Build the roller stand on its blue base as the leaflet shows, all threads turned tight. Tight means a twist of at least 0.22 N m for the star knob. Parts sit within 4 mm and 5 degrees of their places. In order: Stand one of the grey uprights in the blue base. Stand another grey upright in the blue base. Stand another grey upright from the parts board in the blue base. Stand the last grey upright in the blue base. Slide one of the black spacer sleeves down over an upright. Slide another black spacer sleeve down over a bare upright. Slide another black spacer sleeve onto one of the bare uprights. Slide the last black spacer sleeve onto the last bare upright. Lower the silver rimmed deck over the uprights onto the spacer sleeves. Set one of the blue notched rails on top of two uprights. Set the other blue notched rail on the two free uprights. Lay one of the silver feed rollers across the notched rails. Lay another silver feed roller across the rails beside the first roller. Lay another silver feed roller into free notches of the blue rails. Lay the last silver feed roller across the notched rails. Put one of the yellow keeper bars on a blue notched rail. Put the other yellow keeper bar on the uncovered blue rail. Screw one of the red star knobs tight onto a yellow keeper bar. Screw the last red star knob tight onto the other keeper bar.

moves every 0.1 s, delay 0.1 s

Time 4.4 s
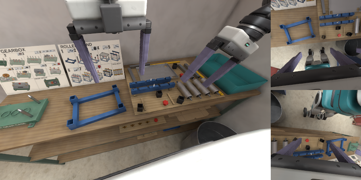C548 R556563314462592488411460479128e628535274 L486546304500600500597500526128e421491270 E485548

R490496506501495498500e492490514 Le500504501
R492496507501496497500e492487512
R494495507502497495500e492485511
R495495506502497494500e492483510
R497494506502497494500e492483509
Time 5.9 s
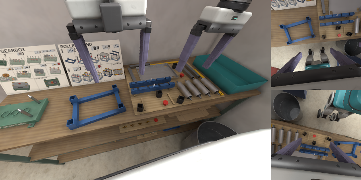C548 R555552324491599495405490469128e617509284 L486546304500600500597500526128e421492270 E485548

R508493504502502496500e498488495
R507494503502502497500e498490495
R506494502502502497500e498492496
R505495502501502497500e499494497
R504497502501501498500e499495497
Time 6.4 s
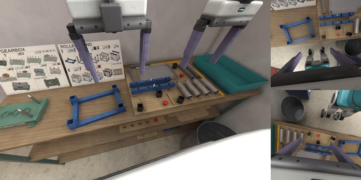C548 R559549326498600499404498473128e615503281 L486546304500600500597500526128e421492270 E485548

R503498501501501499500e500497497
hold
hold
hold
L493500498500500500460
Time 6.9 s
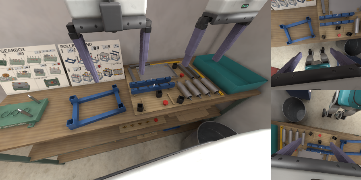C548 R560547327500600500403500474128e615501280 L486546304500600500597500526128e421492270 E485548

L484500496500500500460
L469501493500500500460
L457501490
L449501487500500500460
L445501486499500500462e455508474
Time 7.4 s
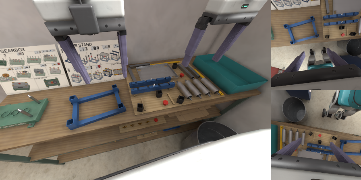C548 R560548327500600500403500474128e615501280 L474546302500600501597500526088e409493266 E485548

L444501486e457509471
L444501486e460512470
L443501486e463514469
L443501487e467515467
L444501487500500501500e471516466
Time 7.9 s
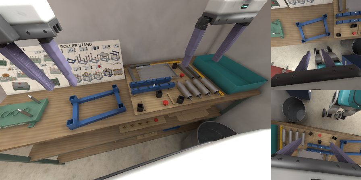C548 R560548327500600500403500474128e615502280 L443547294501600500597499526050e385500250 E485548

L444501486e475511462
L444501486e479510462
L445501486e482514466
L447501488e485516471
L452501489
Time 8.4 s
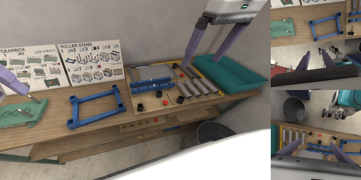C548 R560548327500600500403500474128e615501280 L413547286501600500597499526050e372508229 E485548

L465501492
L479501495
L491500498
L498500500
hold
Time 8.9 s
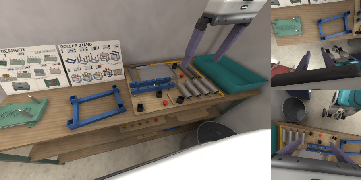C548 R560548327500600500403500474128e615502280 L396548282501600500597499526050e368514221 E485548

hold
hold
E502500
E519498
E549495
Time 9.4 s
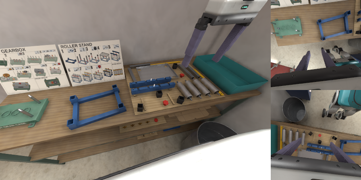C548 R561548326500600500403500475128e616502279 L396548283500600500597500525050e368514222 E485548

E580492
E598490
E596490
E572492
hold
